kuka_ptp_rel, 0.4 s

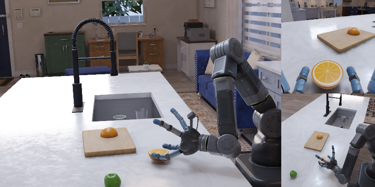R joints 4 29 52 135 65 -104 103, 471 114 93, 86 -50 3, -34 -62 -71, 150, tips 0 -116 126, 115 0 128, 0 72 147, -73 0 147. Camera 648 1621 576, -7 -98 -21, -100 8 -4

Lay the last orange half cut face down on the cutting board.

PTP_REL {A1 -4.33, A2 1.36, A3 -4.87, A4 -0.21, A5 0.20, A6 0.01, A7 2.73}
GRIP(149.9)
